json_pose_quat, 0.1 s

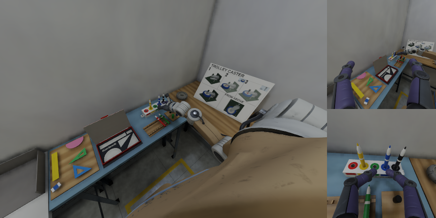R 541 -378 962, 86 -3 -51, -1 -100 4, 20, tips 0 -19 146, 0 18 146. L 328 310 1227, 62 -78 -7, -78 -62 8, 126, tips 0 75 146, 0 -74 147. Base. Head -37 46. Camera 78 -47 1500, 56 -42 -72, -60 -80 0
{"right": {"position": [0.541, -0.378, 0.962], "rotation": [0.022, 0.869, 0.004, 0.494], "gripper": 0.020, "thumb": [0.000, -0.019, 0.146], "index": [0.000, 0.018, 0.146]}, "left": {"position": [0.328, 0.310, 1.227], "rotation": [0.322, 0.671, -0.292, 0.601], "gripper": 0.126, "thumb": [0.000, 0.075, 0.146], "index": [0.000, -0.074, 0.147]}, "base": [0.000, 0.000, 0.000], "head": [-0.641, 0.802]}

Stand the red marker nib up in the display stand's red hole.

{"right": {"position": [0.522, -0.362, 0.969], "rotation": [0.030, 0.907, 0.010, 0.420]}, "left": {"rotation": [0.321, 0.671, -0.292, 0.601]}, "head": [-0.640, 0.799]}
